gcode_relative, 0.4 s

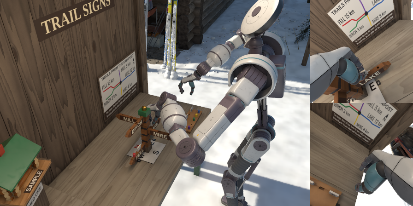R 531 -278 153, 1 0 -100, 100 0 1, 52, tips 21 22 154, 30 94 155, 6 94 154. L 598 202 179, 4 4 -100, -100 5 -4, 0, tips 21 -48 153, 29 -69 154, 6 -68 154. Base. Camera -112 1559 1347, 38 -74 -56, -90 -43 -3

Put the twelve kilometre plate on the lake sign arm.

T1 G91 G1 X0.0 Y0.0 Z0.0 A0.0 B0.0 C0.0 S51.8
T2 G91 G1 X-0.1 Y-0.3 Z-6.7 A0.0 B0.0 C0.0 S0.5
T2 M100 (thumb) 0.0 1.1 0.7
T2 M100 (middle) -0.4 1.1 -0.1
